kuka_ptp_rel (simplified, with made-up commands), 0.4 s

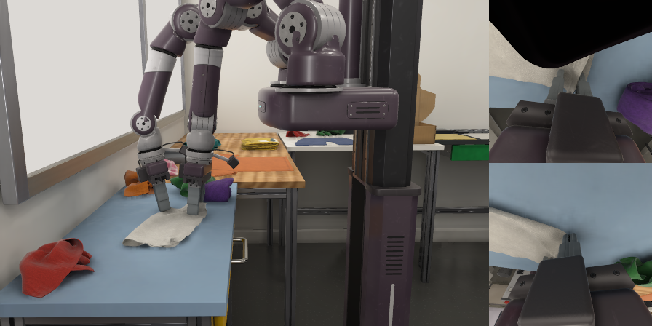R joints -20 53 39 69 6 29 -11, 403 -54 819, -18 -1 -98, 41 -91 -7, 2. L joints -43 32 68 69 -39 8 73, 317 -26 819, 11 2 -99, -16 -99 -3, 26. Torso joints 806. Base. Camera 183 993 1136, 0 -98 -19, -100 0 -1

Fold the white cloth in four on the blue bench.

R: PTP_REL {A1 -0.41, A2 0.68, A3 -0.69, A4 -0.69, A5 -1.20, A6 1.44, A7 -0.08}
R: GRIP(2.9)
L: PTP_REL {A1 -0.05, A2 1.90, A3 -1.95, A4 -0.16, A5 1.45, A6 0.36, A7 -0.32}
